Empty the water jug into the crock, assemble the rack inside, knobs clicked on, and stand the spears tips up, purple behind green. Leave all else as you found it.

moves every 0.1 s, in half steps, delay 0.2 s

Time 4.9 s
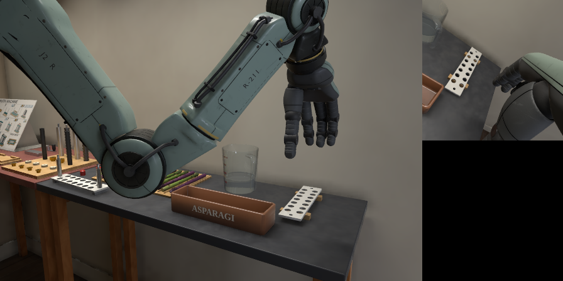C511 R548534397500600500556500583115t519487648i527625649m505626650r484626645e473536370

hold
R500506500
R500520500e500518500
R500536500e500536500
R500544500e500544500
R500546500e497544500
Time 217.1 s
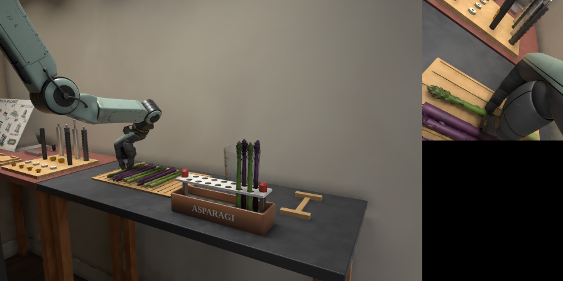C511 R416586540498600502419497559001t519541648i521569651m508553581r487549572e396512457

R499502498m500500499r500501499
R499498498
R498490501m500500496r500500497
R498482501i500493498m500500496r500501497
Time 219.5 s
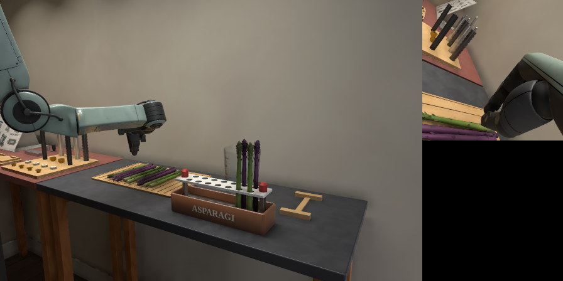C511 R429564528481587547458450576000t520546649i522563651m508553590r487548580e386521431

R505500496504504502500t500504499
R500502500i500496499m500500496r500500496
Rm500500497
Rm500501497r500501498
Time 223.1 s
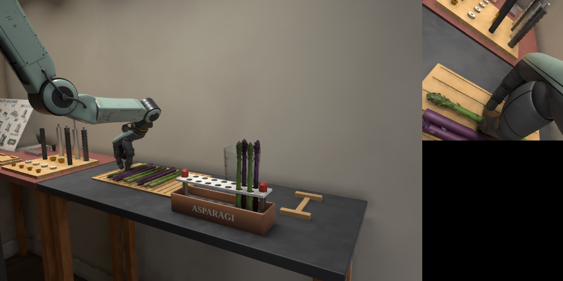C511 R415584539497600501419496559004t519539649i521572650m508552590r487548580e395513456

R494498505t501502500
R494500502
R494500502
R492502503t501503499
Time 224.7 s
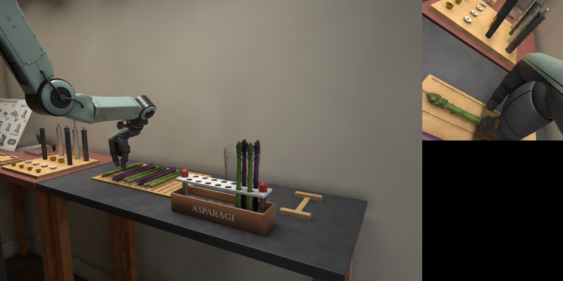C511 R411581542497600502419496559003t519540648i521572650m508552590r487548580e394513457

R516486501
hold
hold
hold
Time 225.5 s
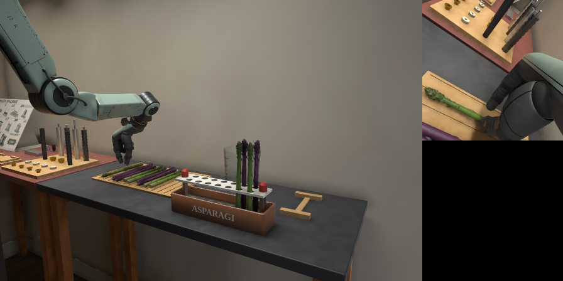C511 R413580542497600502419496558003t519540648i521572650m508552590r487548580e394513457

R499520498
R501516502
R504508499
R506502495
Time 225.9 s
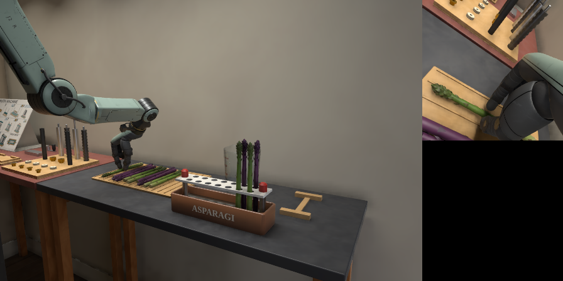C511 R413585541497600502419496558003t519540648i521572650m508552590r487548580e394513457

R502500499
R494502502
R495504504
R498508501
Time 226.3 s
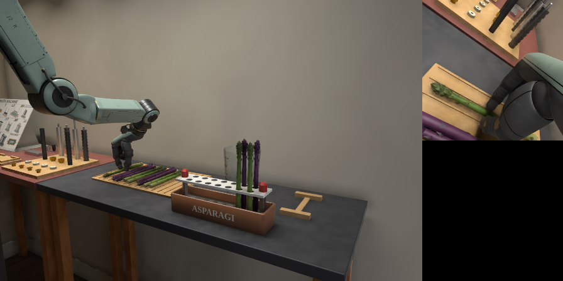C511 R413585541497600502419496558003t519540648i521572650m508552590r487548580e395512457

R500506500
hold
Rt500501500i500498500
Rt500504500i501495500
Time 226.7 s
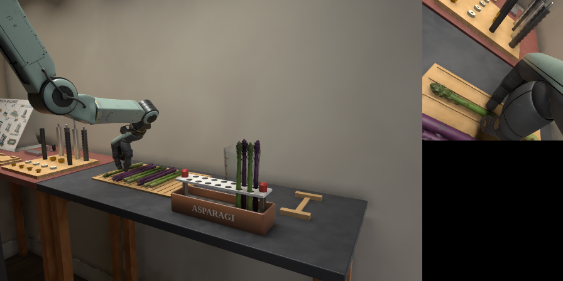C511 R413586541497600502419496558002t520541648i521572650m508552590r487548580e395512457

hold
Ri500495500
Rt500505500i500499500
Rt500503499i500496498m500500499r500500499
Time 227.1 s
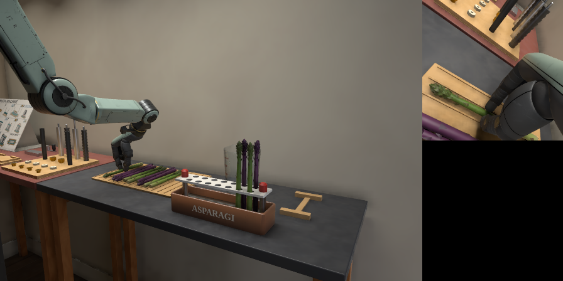C511 R413586541497600502419497558000t520542649i522569651m508552590r487548580e395512457

Rt500506498i501493497m500500496r500500497
Rr500500496
Rm500500496r500500496
R500502500m500500496r500500496
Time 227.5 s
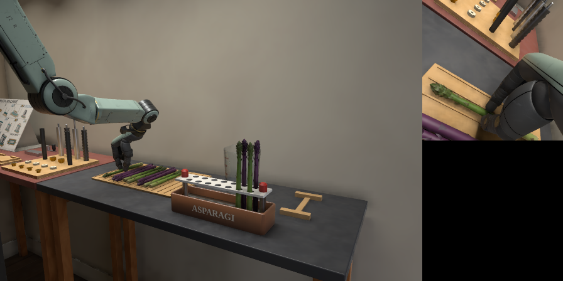C511 R413586541497600502419497558000t520543649i522569650m508552586r487548577e395512457

R500498500m500500496r500500497
R498492501m500500496r500500497
R494488502m500500496r500501497
R486492505
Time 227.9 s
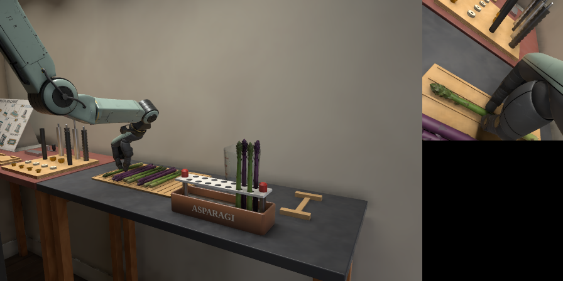C511 R413585541497600502419496559000t520543648i522567650m508553581r487548573e394513457

R484500509
R490510507m500501499r500502499
R497516502t501504499i501496499r500501499
R500510500t500501500i500499500m500499500
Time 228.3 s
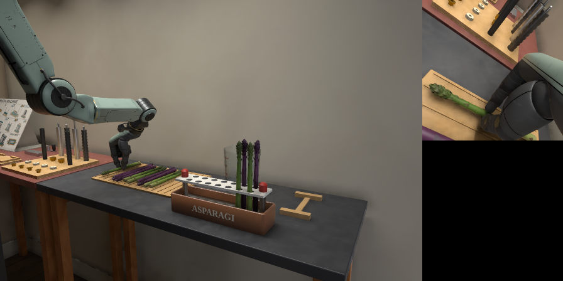C511 R410585543497600502419497558000t519543648i522567650m508553579r487550570e393513457

Rt500499500i500501500m500499501r500499501
Rt500503499i500498499m500499510r500498509
Rt501507498i501494498m500500507r500499506
R500504500m500501501r500501500
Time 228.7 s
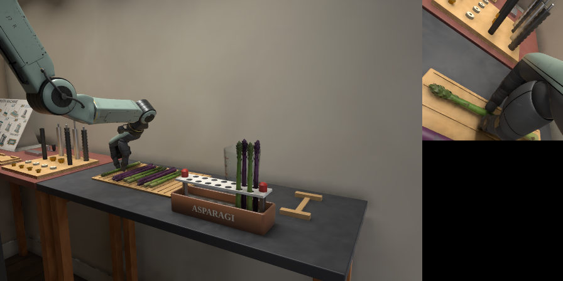C511 R410586543497600502419496558000t520542649i522568650m508552582r487549573e394512457

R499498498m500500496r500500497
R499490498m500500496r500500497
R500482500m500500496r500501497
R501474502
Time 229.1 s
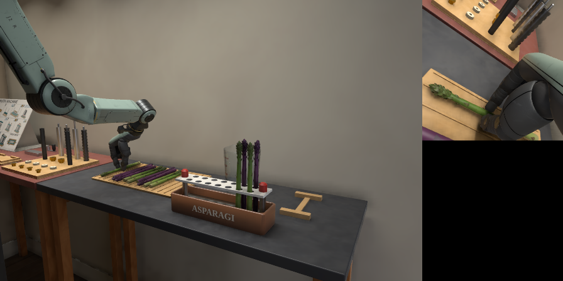C511 R410585543497600502419496558000t520543648i522568650m508552582r487549573e393513457

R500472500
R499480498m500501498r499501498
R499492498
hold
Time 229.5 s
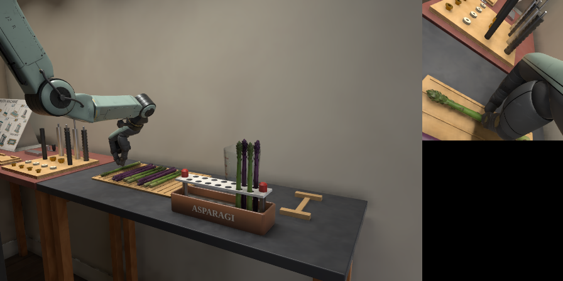C511 R410579543497600503419496558000t520547647i523564649m508553579r487550570e393513456

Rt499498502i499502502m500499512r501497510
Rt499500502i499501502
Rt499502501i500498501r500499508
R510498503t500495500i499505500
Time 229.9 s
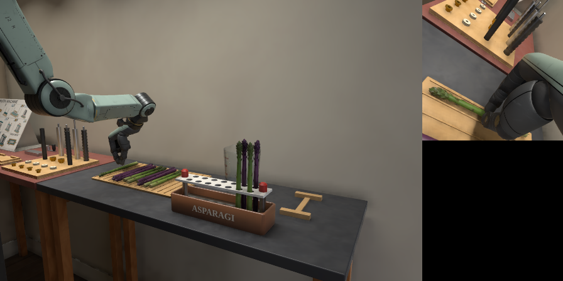C511 R410579543497600502419496558000t520546649i522566651m508552588r487548577e393513456

R525494504t500493499i499507499
R542492506498500501500t500494500
R553494508
R549498506
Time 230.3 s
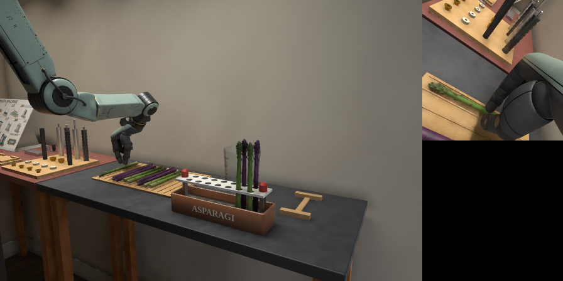C511 R415578543497600502419496558001t519541648i521571650m508553590r486549580e396511459

R537504502499502498500
R523512500
R510518500
R503518500500500500500
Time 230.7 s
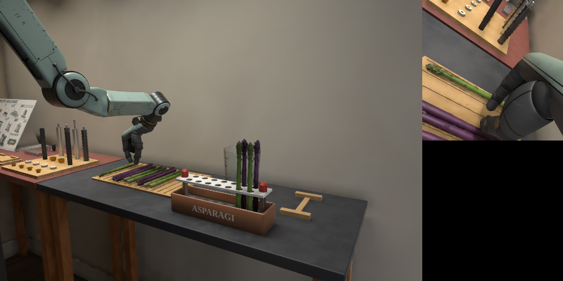C511 R424580544497600501419497559003t519540649i521572650m508553590r486549580e402508462

R500514500
R500510500
R500508500
R497506500
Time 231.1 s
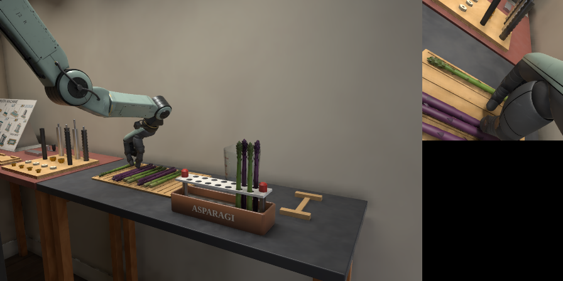C511 R424583544497600501419497559003t519540649i521572650m508553590r486549580e403507463

hold
hold
R498502501
R497500502
R494500502t501500499
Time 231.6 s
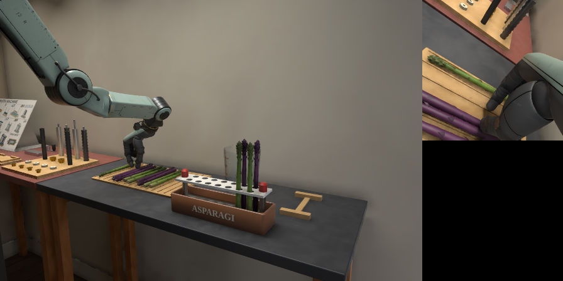C511 R424583544497600501419497559003t519540649i521572650m508553590r486549580e403507463

R492500503t501501499
hold
R494502502
R491502504t502504499
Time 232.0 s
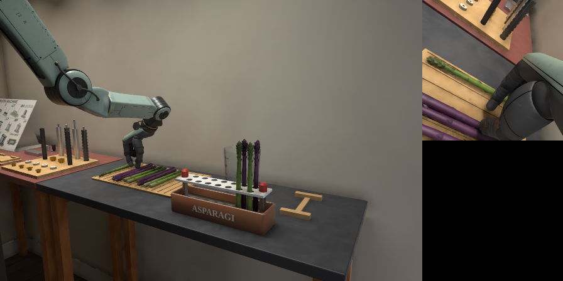C511 R423583545497600501419497559006t519537649i521572650m508553590r486549580e402507464

R489502506t502506499
R489504506
R489506506t502509499
R489508506t502510498
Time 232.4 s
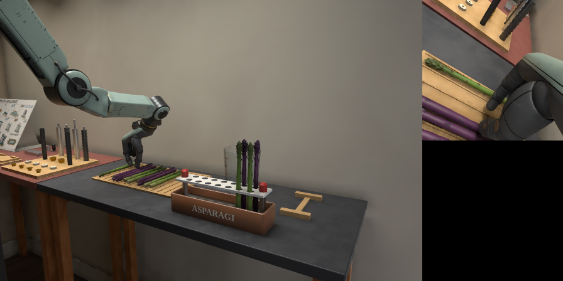C511 R422582545497600501419497559008t519535649i521572650m508553590r486549580e401507464

R490504503t502511498
R495496496t501507498
R501482492t499499500
R500478480501502502500t499496501
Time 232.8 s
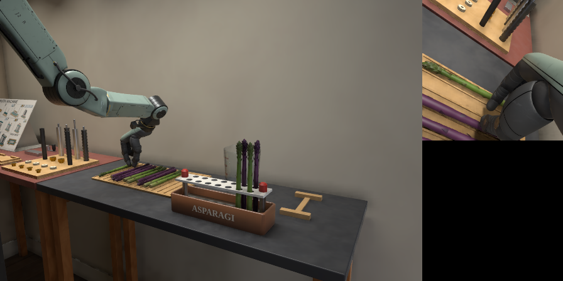C511 R420583546497600501419497559000t521545648i521572650m508553590r486549580e400508463

R498478477500504500500t499495501
R495482476500504500500t499497501
R498486484500504500500
hold
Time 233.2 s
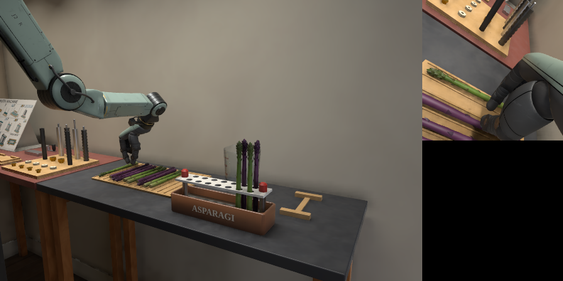C511 R420578542497600501420497561002t520541648i521572650m508553590r486549580e398511458

hold
hold
R500500500
R501506502
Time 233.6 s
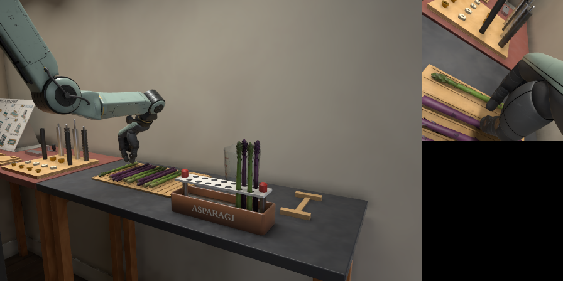C511 R420577541497600501421497562003t519540649i521572650m508553590r486549580e397512457

R506520508
R508528511
R507528510
R502526503502500499500
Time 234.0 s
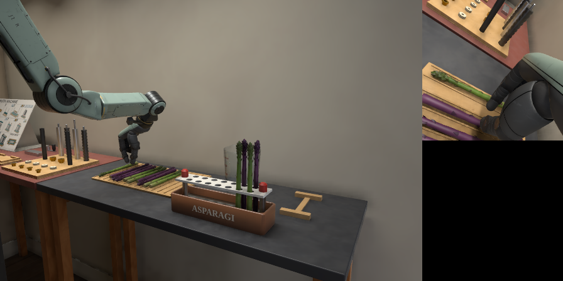C511 R421580542497600501421497562003t519540649i521572650m508553590r486549580e399510459

R500520500
R497512500
R497504502
hold
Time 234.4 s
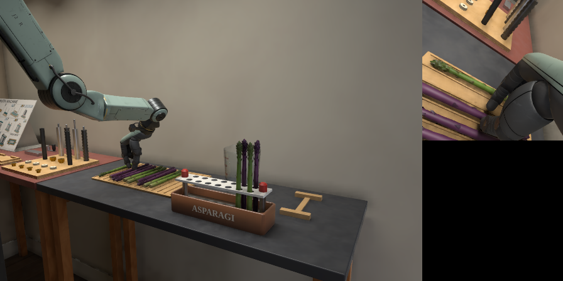C511 R421585542497600502421497562003t519540649i521572650m508553590r486549580e399510460

R502502499
R505504496
R503506498
R500506500t500499500
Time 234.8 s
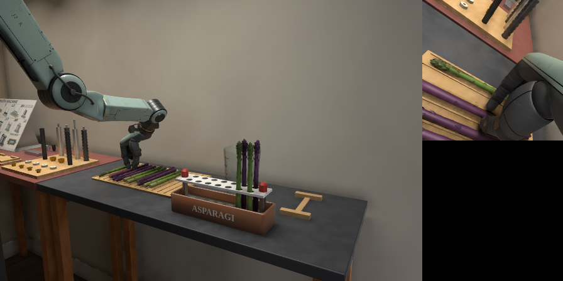C511 R421585542497600502421497562002t519540649i521572650m508553590r486549580e400510460

hold
hold
Rt500500501
R499506498t499503500i500496500
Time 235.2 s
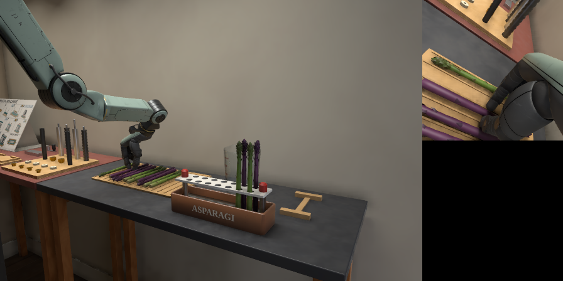C511 R422586542498600502421497562002t520541648i521572650m508553590r486549580e400509460

Rt499504500
Rt499505500i500501500
Rt500505500
Rt500505500
Rt500506499
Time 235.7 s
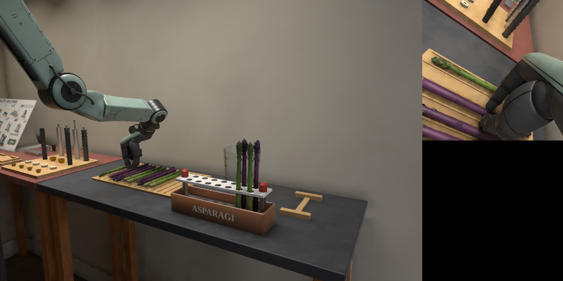C511 R422586542498600502421497562000t520543649i521572650m508553590r486549580e400509460

Rt500504499i500498500m500500499
Rt500507497i501494498m500500496r500500497
Ri501493498r500500496
Rt500507498i501493498m500500496
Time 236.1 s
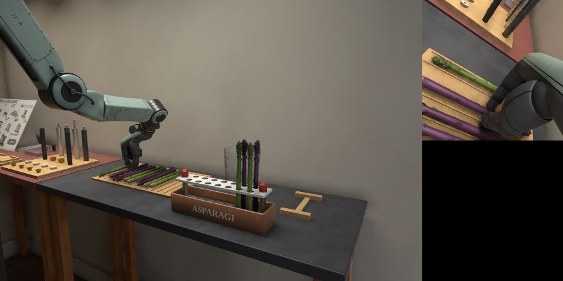C511 R422586542498600502421497562000t520546649i521572650m508553588r486549579e400509460

R497502500m500500496r500500497
R497498500m500500496r500500497
R497494502m500500496r500500497
R492490503m500500496r500501497
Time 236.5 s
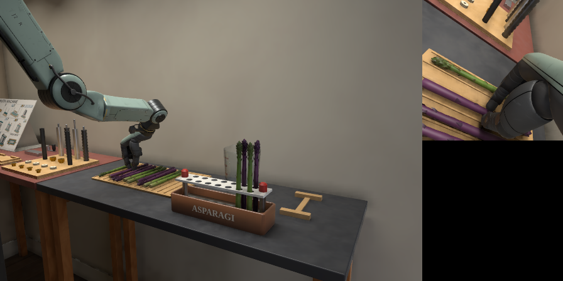C511 R422585542497600502421497562000t519545649i521570650m508553583r486549574e400510460

R488490507
R483498510m500500497r500501497
R488510507
R497518502t501506498i501497499m500500499r500501499
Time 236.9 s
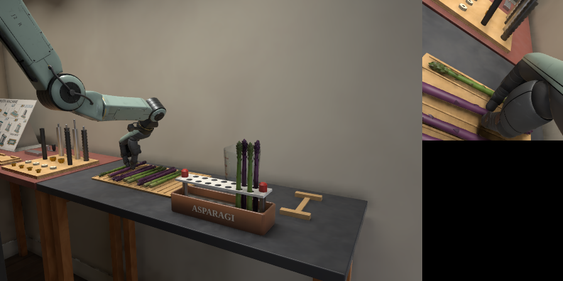C511 R419584544497600502421497562000t519546649i522570650m508553579r486550571e398510460

R500512500t500502500i500499500m500500501r500500501
Ri500501500m499499512r500498510
Rt500505499i500495499m499499509r500498508
Rt501507498i501493498m500500502r500500502
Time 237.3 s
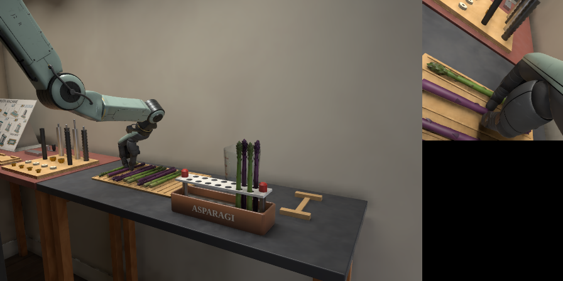C511 R419586544497600502421497562000t519546649i521572650m508552582r486549573e398510460

Rm500500496r500500496
Rr500500497
Rm500500496r500501497
Rr500501497
